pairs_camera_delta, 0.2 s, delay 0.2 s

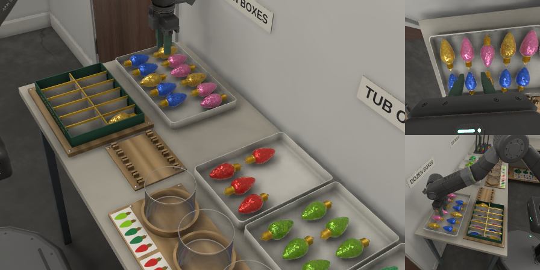R -121 -275 1627, -5 76 65, 53 57 -63, 38. Base. Camera 1722, 4 -75 -66

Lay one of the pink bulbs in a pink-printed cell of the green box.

position x=+3 y=+8 z=+28 rotation rx=+0.3 ry=+0.0 rz=-0.1 | base forward=+0 left=+0 turn_left=+0.0
